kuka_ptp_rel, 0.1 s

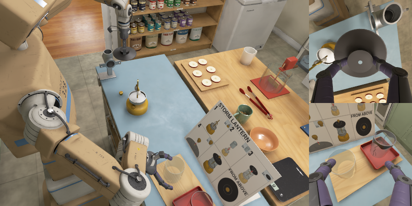R joints 63 58 -97 123 -69 -78 -94, 402 -410 163, 68 -36 -64, -46 -89 0, 112, tips 0 -65 146, 0 64 147. L joints 114 25 -126 73 -71 28 26, 476 307 279, 0 0 -100, 35 94 0, 48, tips 0 32 146, 0 -32 146. Torso joints 693. Base. Camera 100 -731 1059, 34 58 -74, 90 -43 8

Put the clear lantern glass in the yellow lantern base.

R: PTP_REL {A1 0.86, A2 -2.15, A3 -3.10, A4 0.05, A5 1.05, A6 -1.23, A7 0.54}
R: GRIP(112.1)
L: PTP_REL {A1 -0.04, A2 0.02, A3 0.01, A4 0.03, A5 0.03, A6 -0.05, A7 0.02}
L: GRIP(32.9)
